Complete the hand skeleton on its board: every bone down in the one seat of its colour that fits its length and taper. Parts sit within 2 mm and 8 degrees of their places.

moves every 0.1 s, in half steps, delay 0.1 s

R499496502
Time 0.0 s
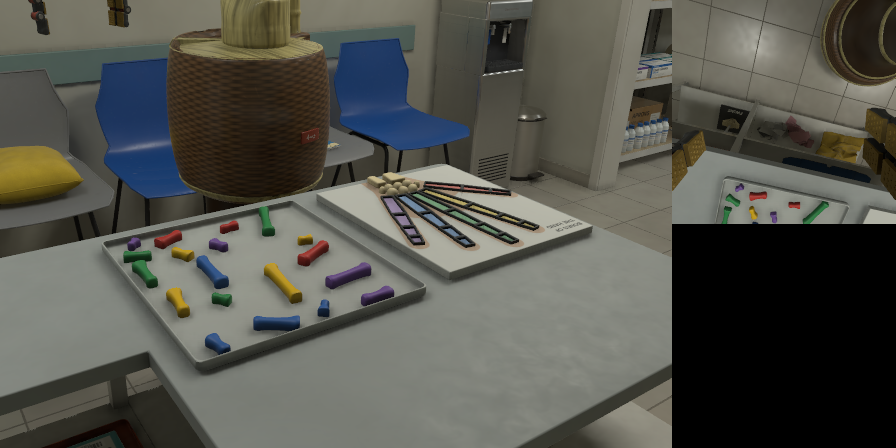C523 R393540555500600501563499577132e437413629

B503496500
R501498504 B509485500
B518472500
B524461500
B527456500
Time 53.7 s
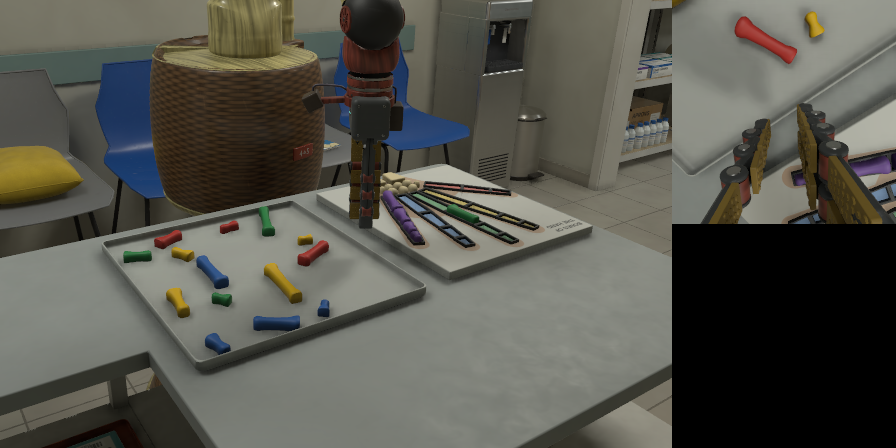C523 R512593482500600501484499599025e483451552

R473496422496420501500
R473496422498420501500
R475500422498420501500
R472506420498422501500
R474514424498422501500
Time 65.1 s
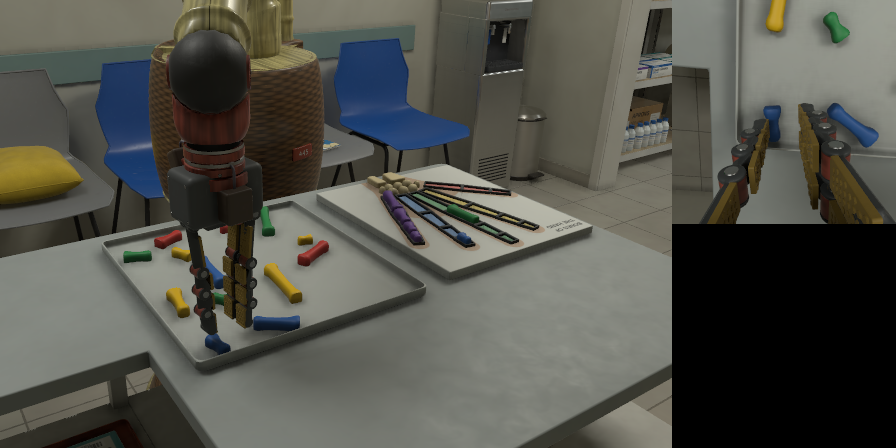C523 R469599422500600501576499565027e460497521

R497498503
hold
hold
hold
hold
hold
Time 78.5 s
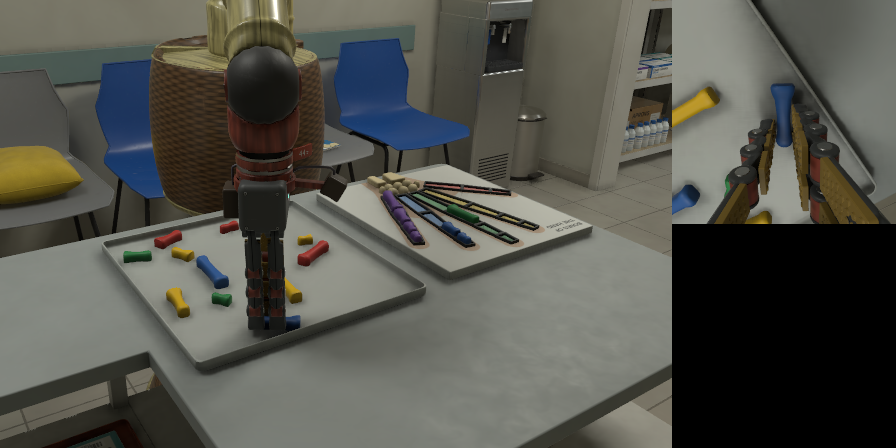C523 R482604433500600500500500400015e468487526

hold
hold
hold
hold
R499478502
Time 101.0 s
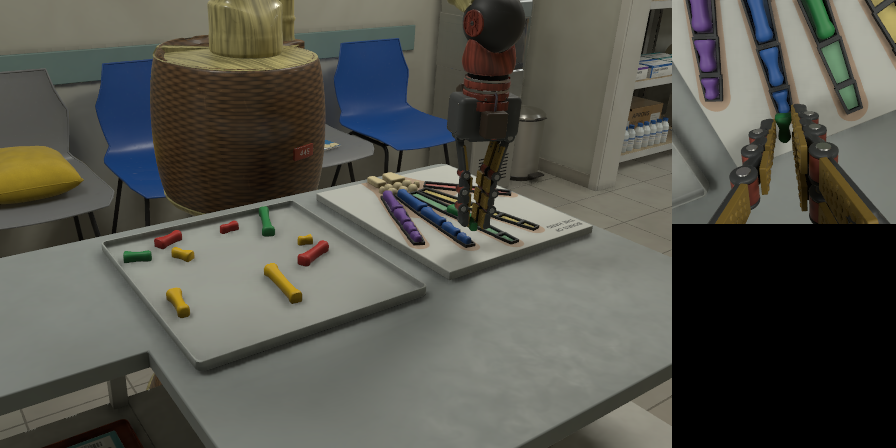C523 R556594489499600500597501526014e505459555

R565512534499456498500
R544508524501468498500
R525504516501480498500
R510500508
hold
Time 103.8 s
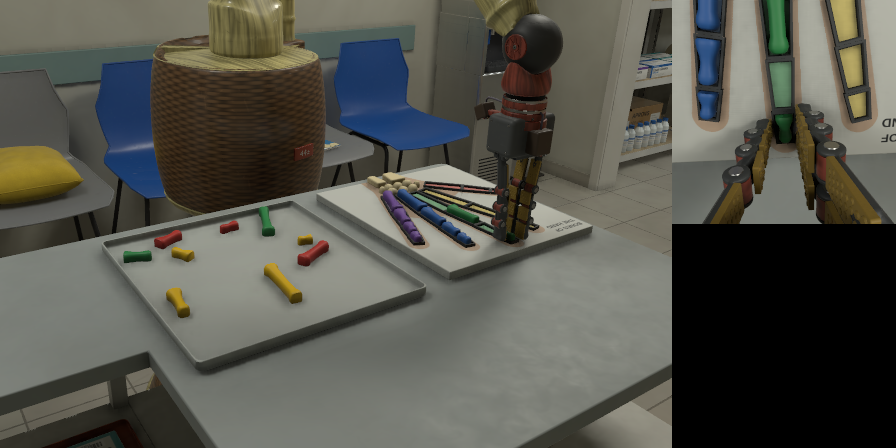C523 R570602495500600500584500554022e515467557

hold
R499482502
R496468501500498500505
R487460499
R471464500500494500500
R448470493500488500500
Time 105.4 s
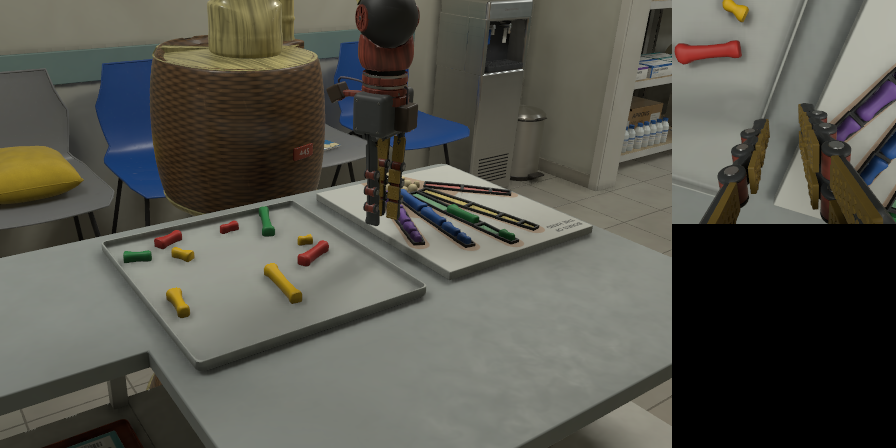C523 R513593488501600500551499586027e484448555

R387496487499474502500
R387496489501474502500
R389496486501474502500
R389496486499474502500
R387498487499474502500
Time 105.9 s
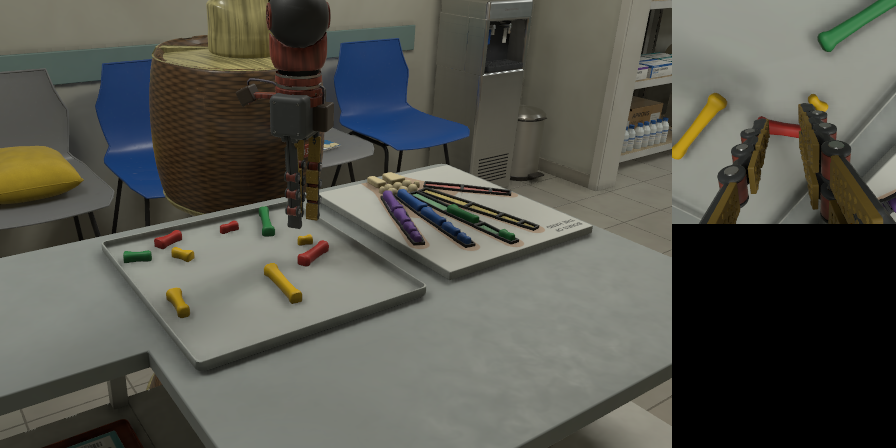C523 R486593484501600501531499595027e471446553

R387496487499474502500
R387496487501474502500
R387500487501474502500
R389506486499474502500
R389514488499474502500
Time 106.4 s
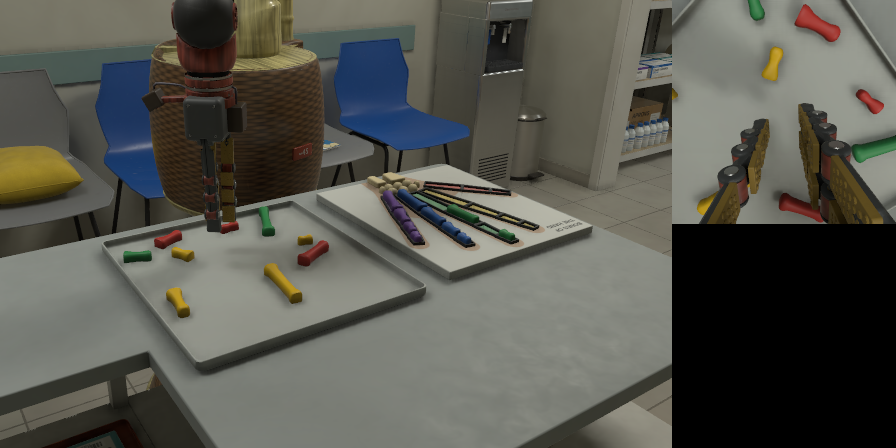C523 R456593480501600501507499600027e455446551

R394518489499476502500
R406520490499480502500
R425520491499482502500
R449516495501488502500
R470510498500492500500
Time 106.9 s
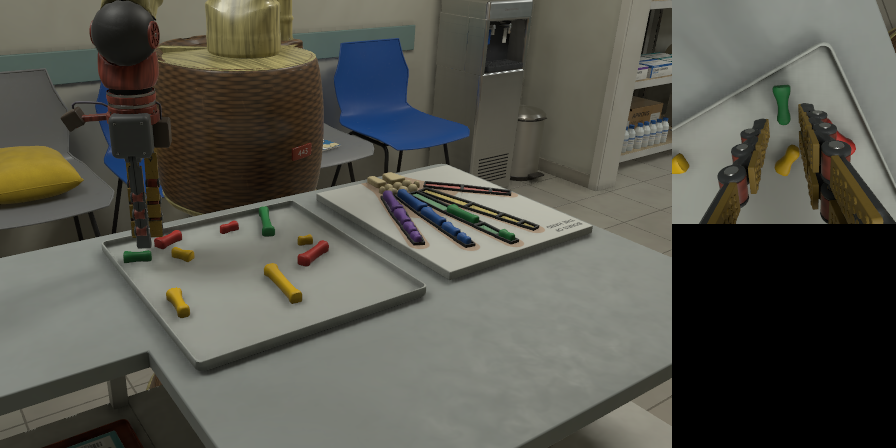C523 R432599478500600500488500599027e442451547

R488502501
hold
R501496502499500502500
hold
hold
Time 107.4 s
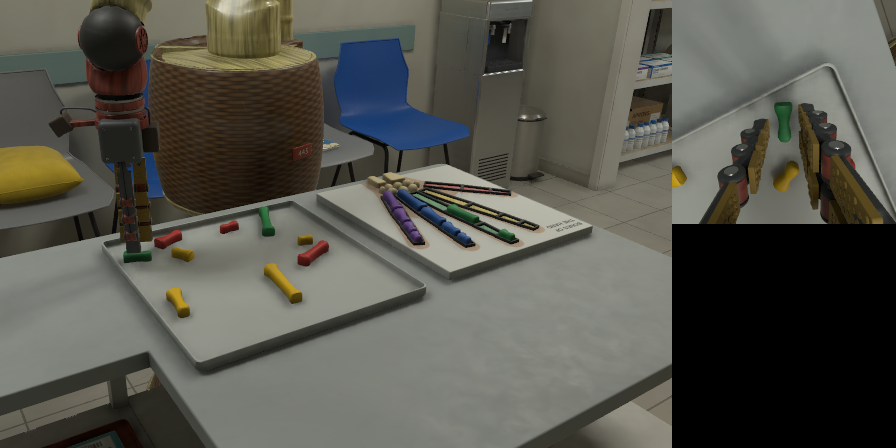C523 R430600477500600500485500599027e440453546

hold
hold
hold
R501494504
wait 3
R499508502
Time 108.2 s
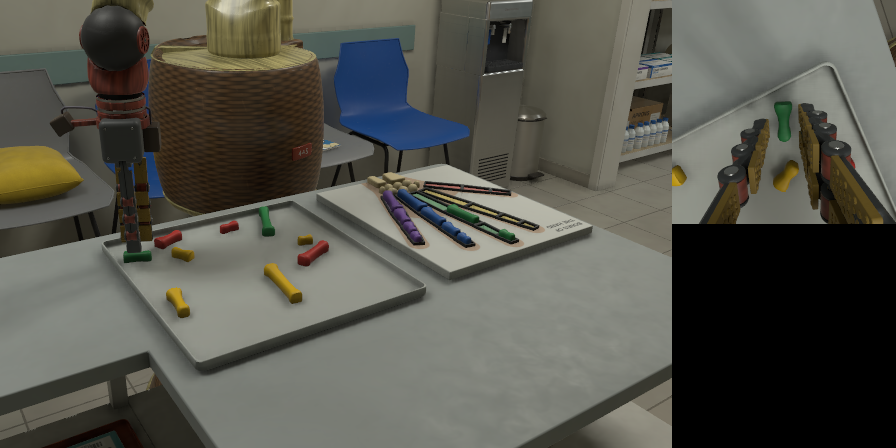C523 R430600477500600500485500599027e440453547

R499516504
R499520504
R501514502
hold
R501498502
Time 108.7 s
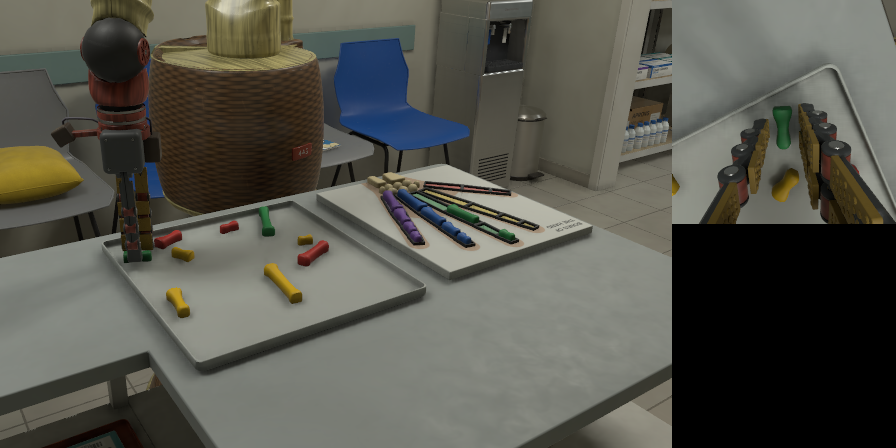C523 R430604477500600501485499599027e439456545

R499496502500502500473
hold
hold
R501496502
hold
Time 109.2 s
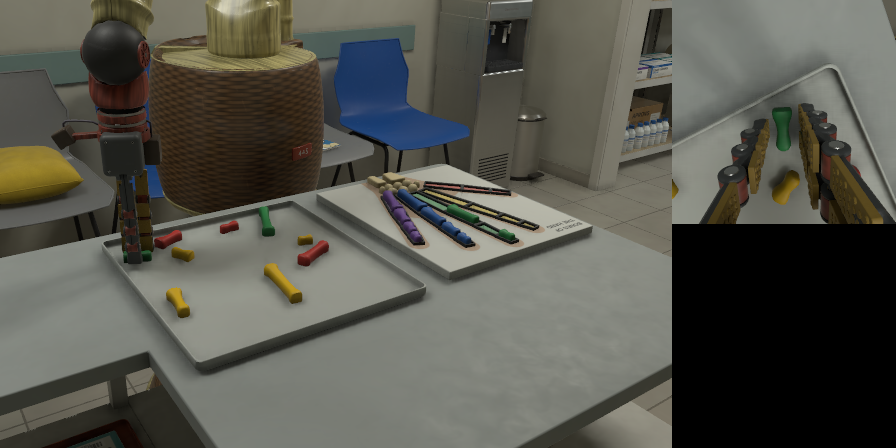C523 R430605477500600501486499599024e439456545

hold
hold
hold
hold
hold
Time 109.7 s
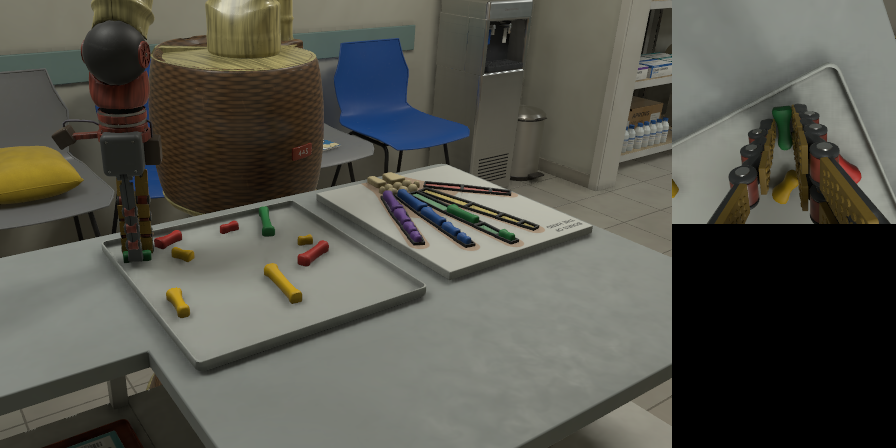C523 R430605477500600501486499599015e439456545

hold
hold
R501478502
R501460504
R512448505498502501500
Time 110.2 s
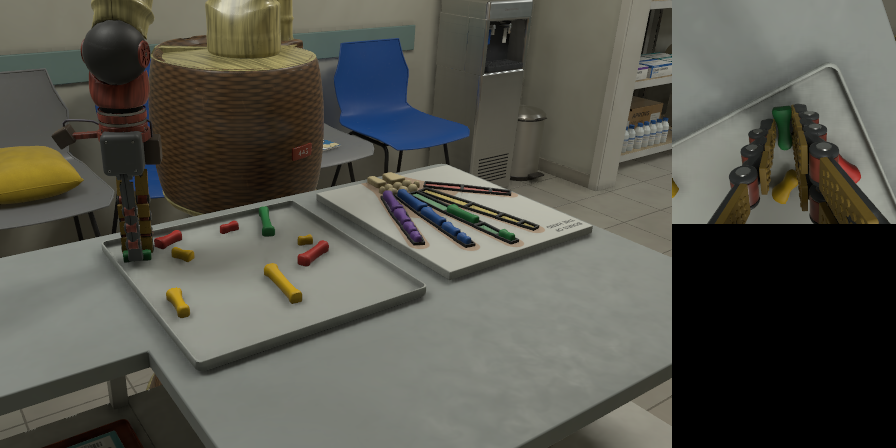C523 R430602477500600500486500599014e440453546

R525452510500506500500
R549460512500512500500
R570470514502518499500
R593482521502522499500
R603488522499524498500
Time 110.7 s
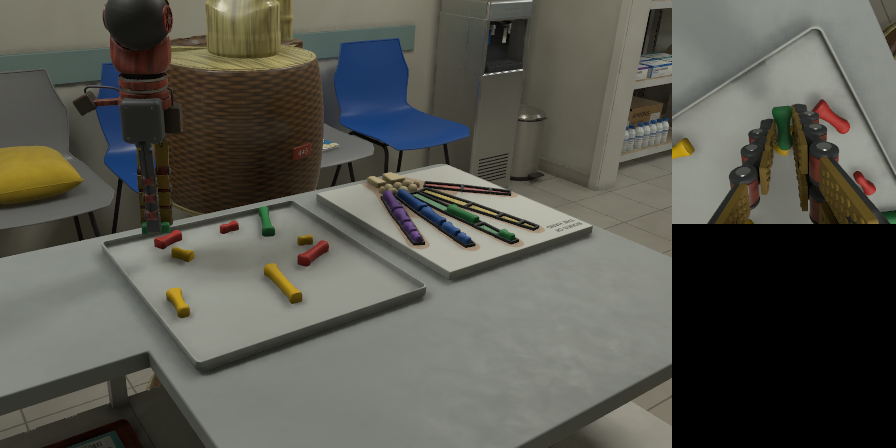C523 R442593480499600500497500600014e448446551

R606494525499526498500
R606496525499526498500
R608498525499526498500
R609498527501528498500
R608496525501528498500
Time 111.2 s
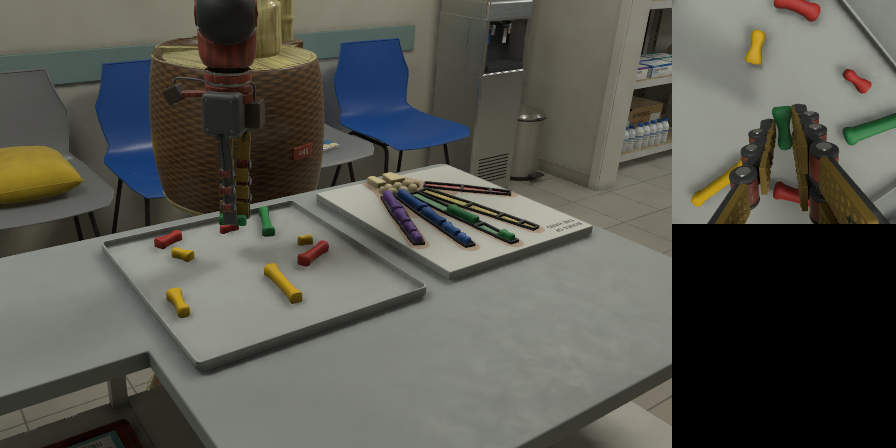C523 R467592485499600500518500598014e460444554

R608496523499526498500
R608496523499526498500
R606496525499526498500
R606496525499528496500
R606496525499528496500
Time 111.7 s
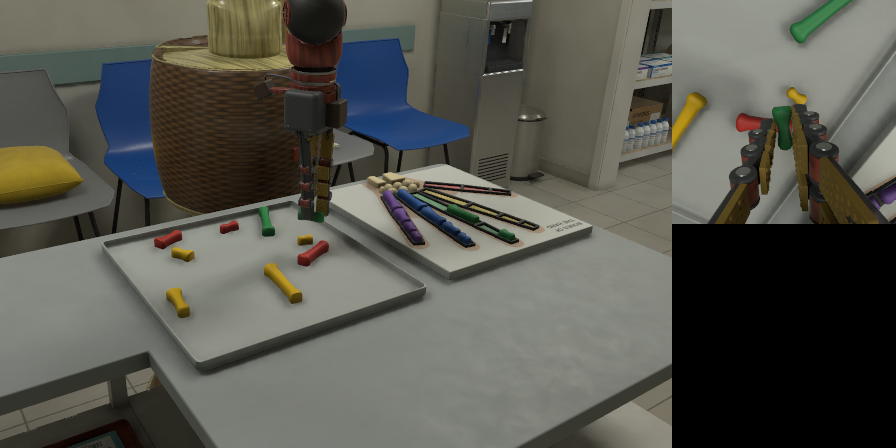C523 R499592491499600500544501590014e478445557

R608496525501526498500
R608496525501526498500
R608498525499526498500
R608498523499526498500
R608498525501526498500
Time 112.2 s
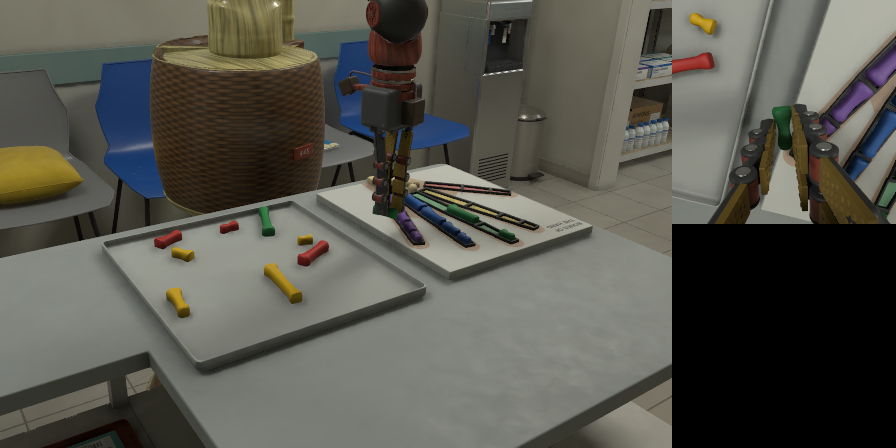C523 R527592496499600500565501576014e493448560

R606502523501528498500
R604508524499528498500
R602510525499526498500
R589510522499522498500
R571512516499518498500
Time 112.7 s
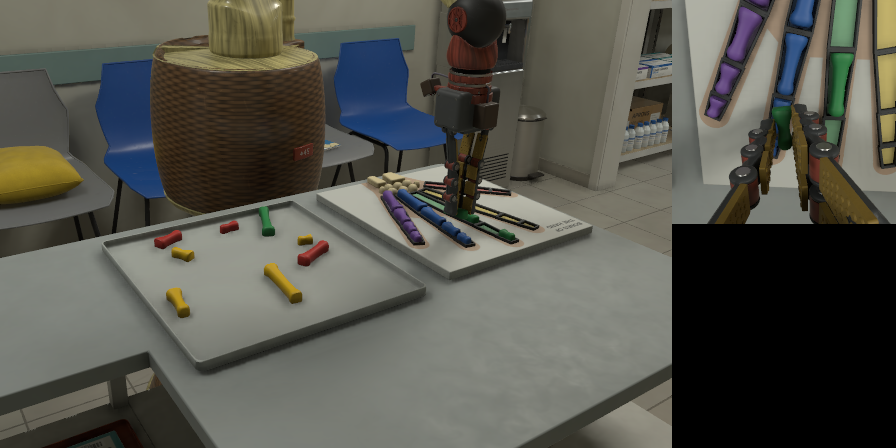C523 R555594502499600500581501558014e508455562

R546508510499512498500
R527504507499506498500
R511500503
hold
hold
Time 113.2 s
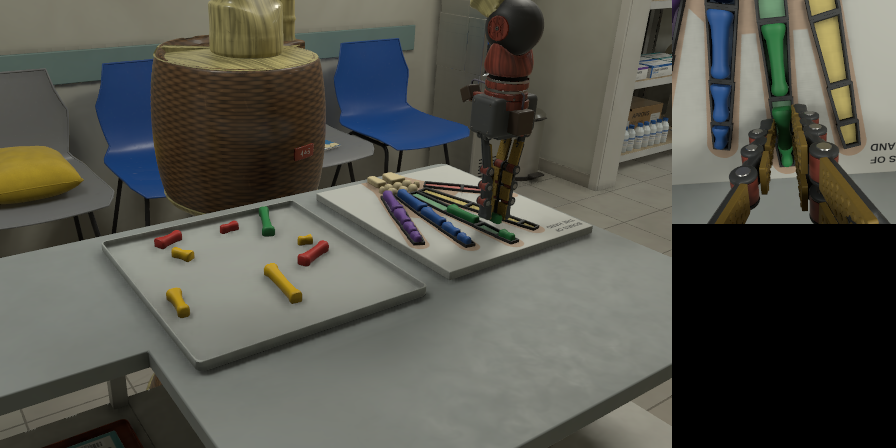C523 R565597503500600500585500552014e512458563

hold
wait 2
R496496501
hold
hold
R498498501
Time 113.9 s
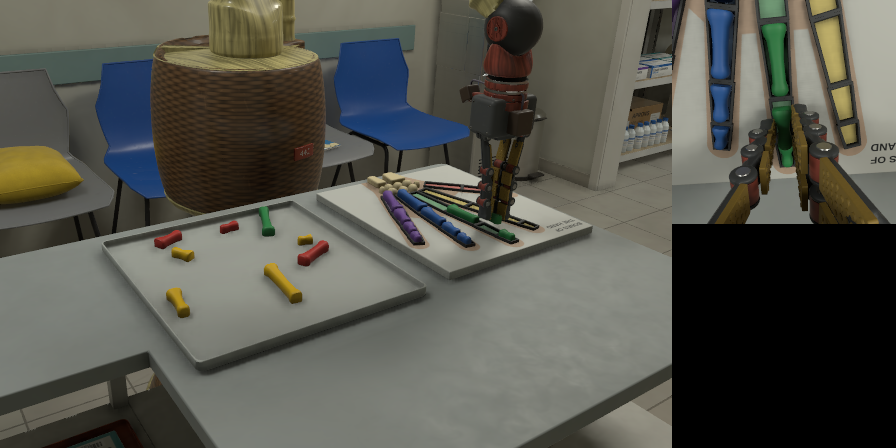C523 R565597503500600500585500552014e512458563

hold
hold
R499504502
R497514503
R496518501
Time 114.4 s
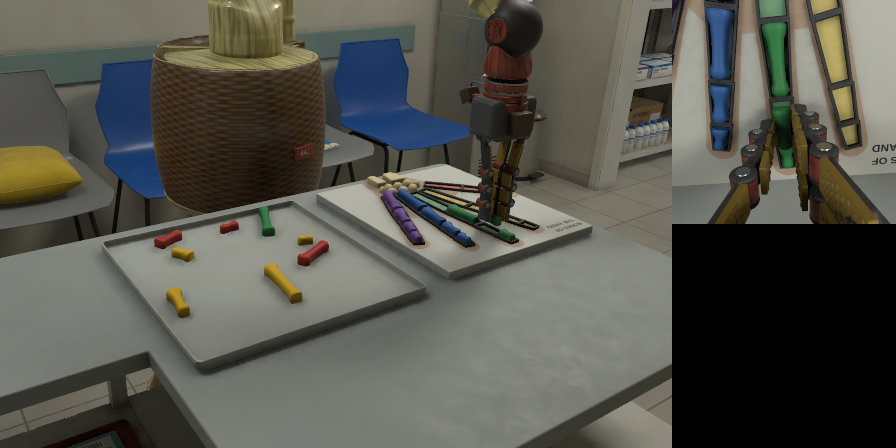C523 R564599504500600500585500552014e512459562

R498512501
R500506500
R499504502499500498510
R499500502499500498508
hold
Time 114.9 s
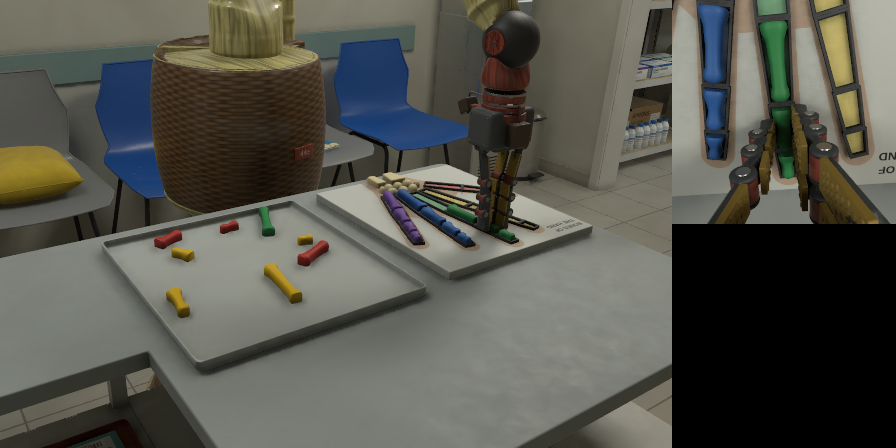C523 R564601503500600500585500552014e513461562

hold
hold
hold
R498498501
hold
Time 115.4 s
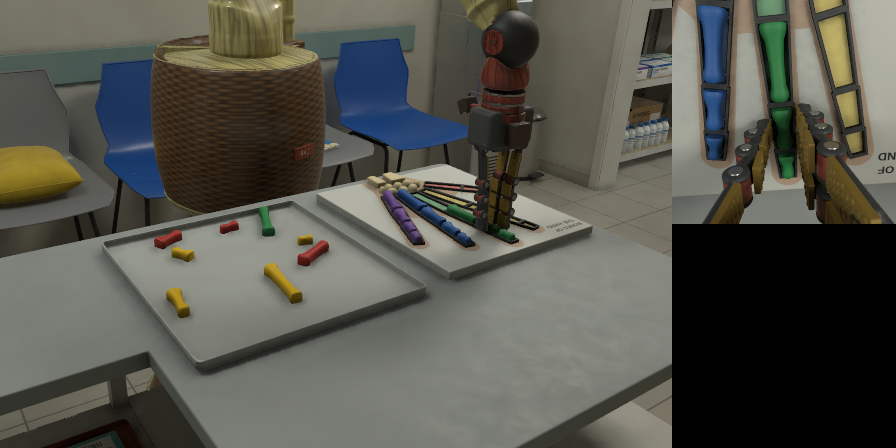C523 R564601503500600500585500552023e513461562

hold
R498484501
R496470501
R488460501500502500500
R472464503500504500500
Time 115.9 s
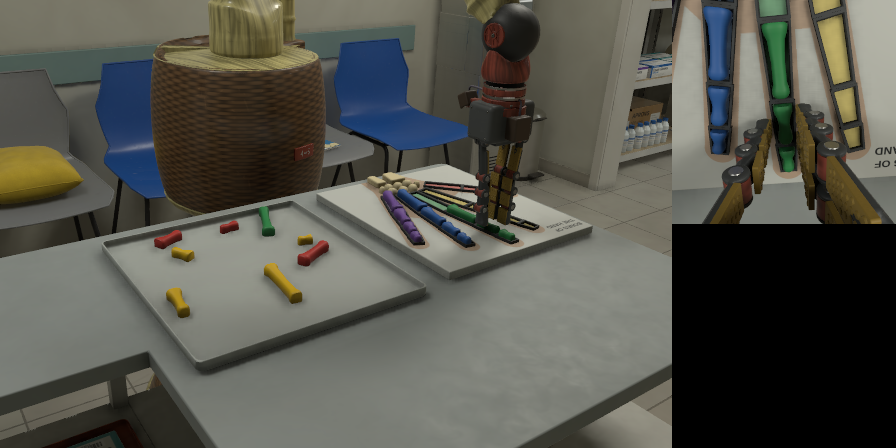C523 R564597503500600500586500552023e511458563

R448472506500506500500
R425478506500508500500
R405486509501510502500
R394490508501512502500
R391494509500512500500
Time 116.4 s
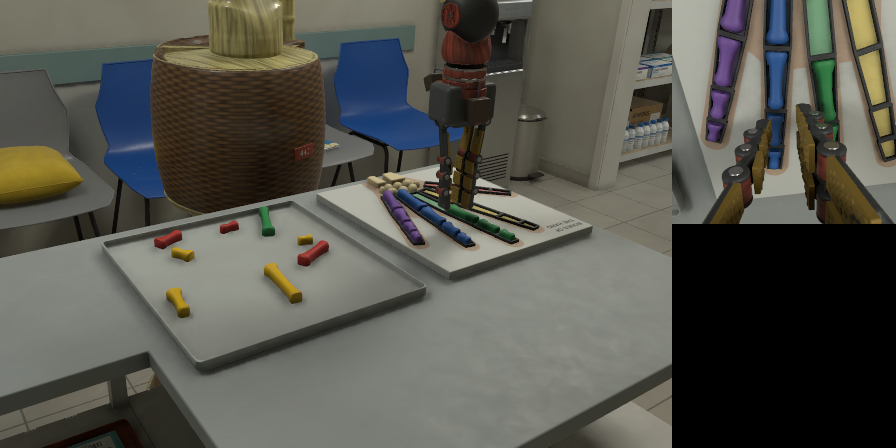C523 R544593505500600500590500545023e500448565

R389496509500512500500
R389498511501512502500
R391498511501512502500
R391498511501512502500
R389496509501512502500
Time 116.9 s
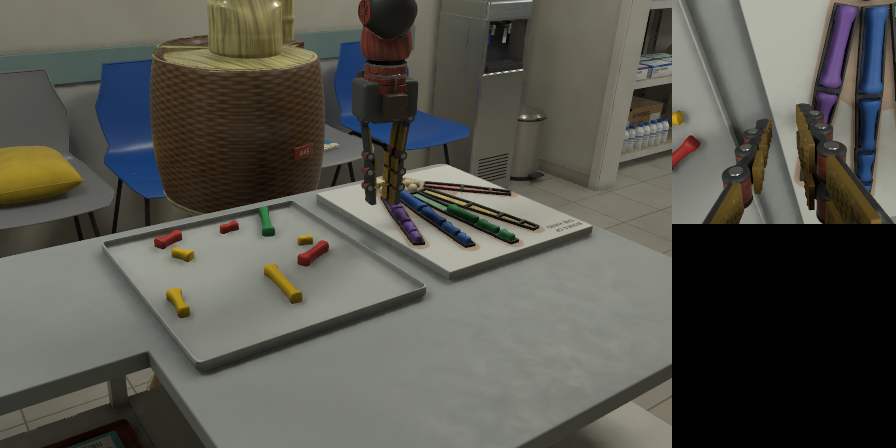C523 R518593507501600500594499535023e488442565

R389500509501512502500
R389506511501514502500
R391514511501514502500
R395518509501512502500
R409522510501510502500
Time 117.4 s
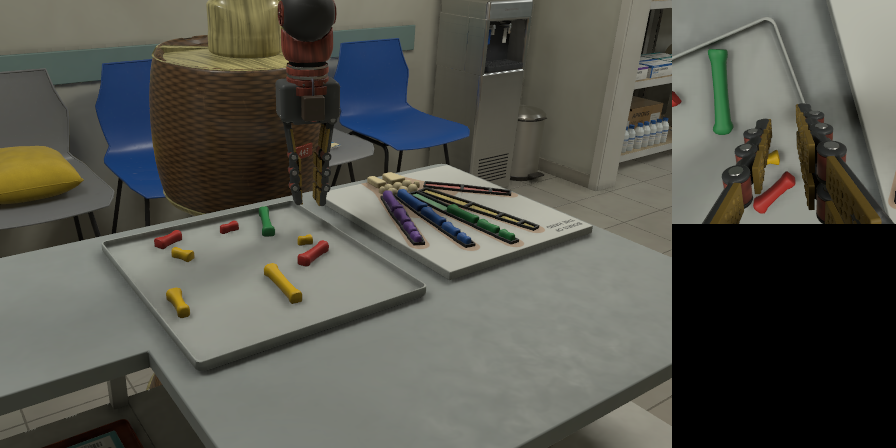C523 R486596510501600500597499523023e470439565

R427520507499508502500
R450516507
R469510506499504502500
R486504504
R496500501501500502500
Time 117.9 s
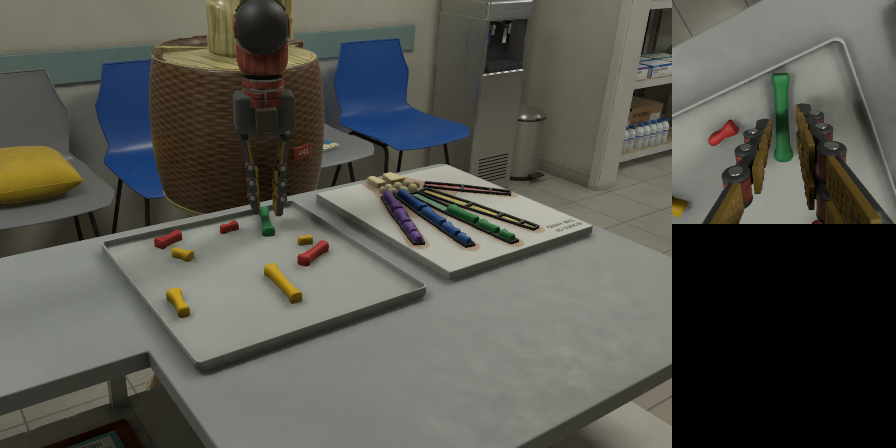C523 R474600511501600500598499518023e464440563

hold
R501496502
hold
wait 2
R501496504
hold
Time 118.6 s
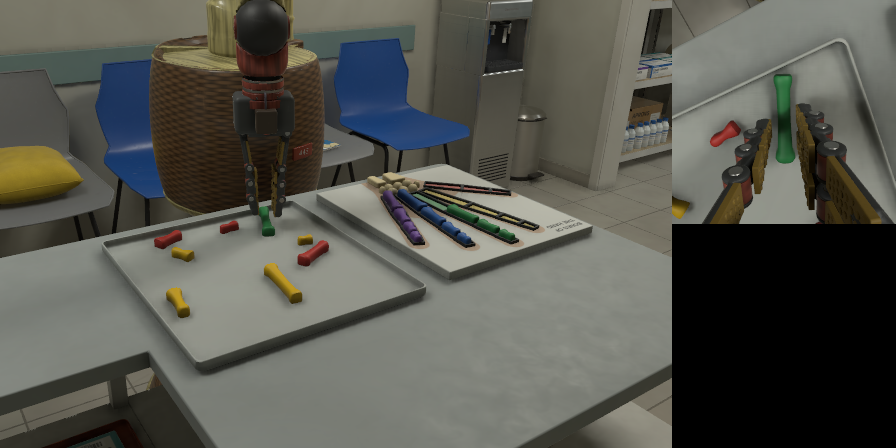C523 R474600511500600500598500519023e464440562

hold
hold
R499506502500502500500
R499516504
R499520504
R499514502
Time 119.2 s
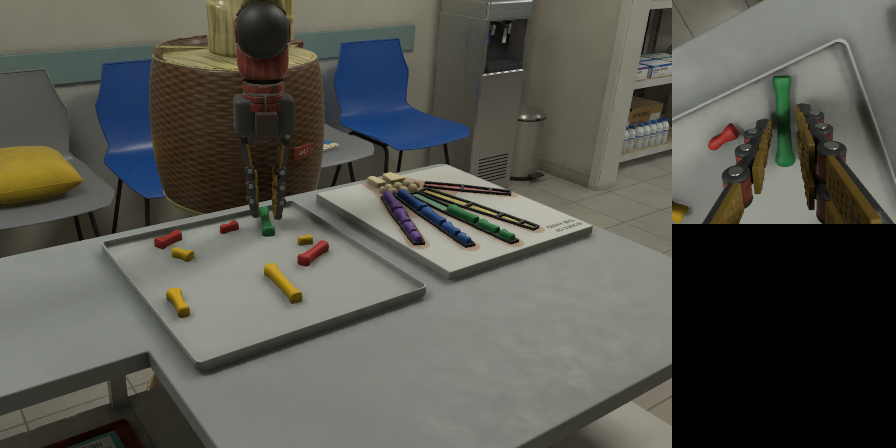C523 R474603512500600500598500518023e465442561

R499506502
hold
hold
R501496504500500500477
hold
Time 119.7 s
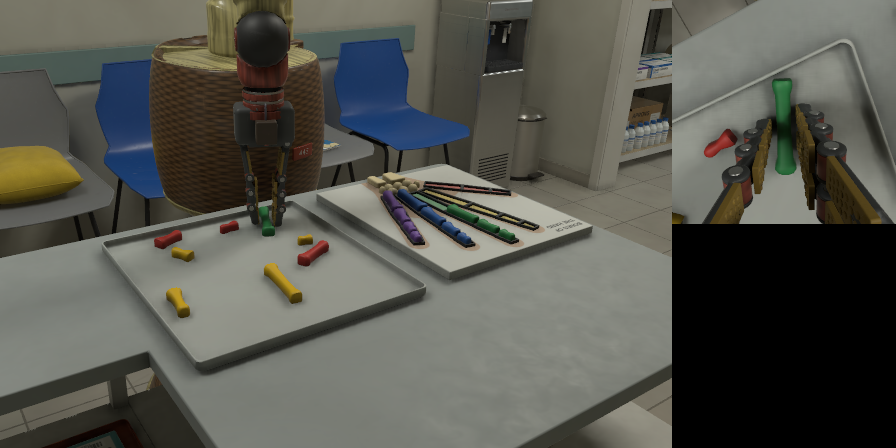C523 R474604512500600500598500518023e465443560

hold
hold
hold
R499496502
hold
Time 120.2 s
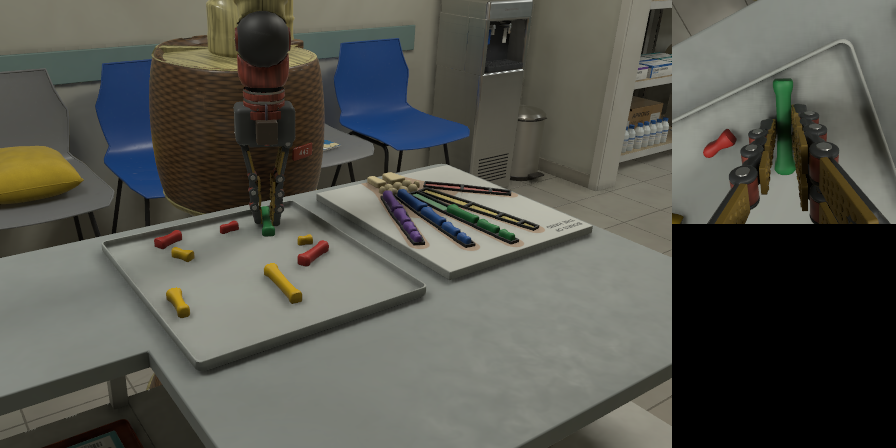C523 R474604512500600500598500518014e465443560

hold
hold
hold
hold
hold
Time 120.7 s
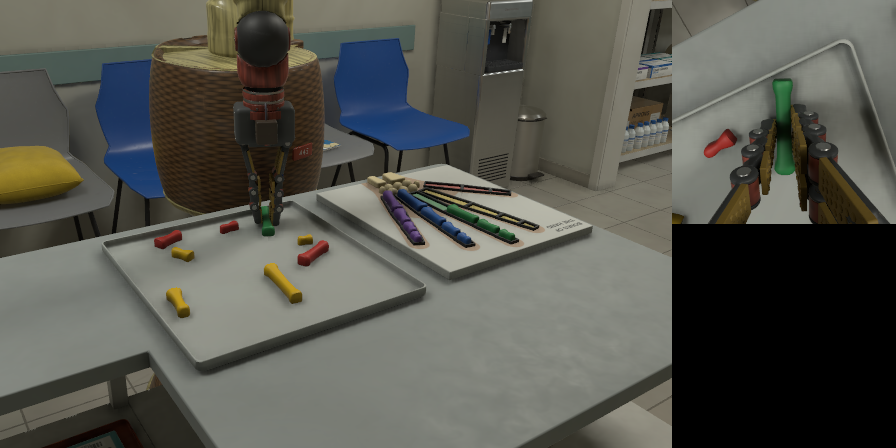C523 R474604512500600500598500518014e465443560

R499478502
R501460504
R510448506
R523450510500496500500
R545460515500492500500
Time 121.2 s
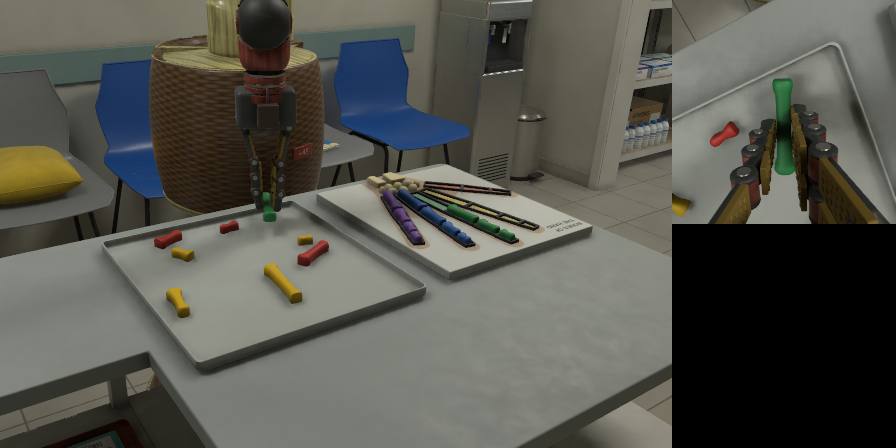C523 R476596512500600500598500519014e465437566

R566474522500488500500
R584484527500486500500
R593488531499484498500
R596494534501482498500
R598496534501482498500
